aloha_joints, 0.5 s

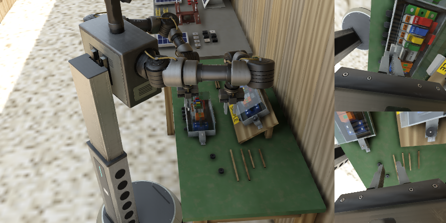R joints 100 55 -116 128 -72 -7 -73, 395 -350 228, 0 0 -100, 81 -58 0, 30. L joints 81 -15 -115 91 -67 -10 69, 369 -72 111, 0 -1 -100, 81 -59 1, 8. Torso joints 925. Base. Camera -591 -1209 1329, 45 62 -65, 78 -62 -5
[1.408, -0.254, -2.009, 1.584, -1.169, -0.169, 1.207, 0.07, 1.740, 0.960, -2.024, 2.236, -1.261, -0.117, -1.282, 0.27, 0.925, 0.000, 0.000, 0.000]

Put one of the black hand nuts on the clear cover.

[1.407, -0.248, -2.007, 1.589, -1.163, -0.173, 1.204, 0.17, 1.741, 0.961, -2.024, 2.236, -1.261, -0.116, -1.282, 0.27, 0.925, 0.000, 0.000, 0.000]
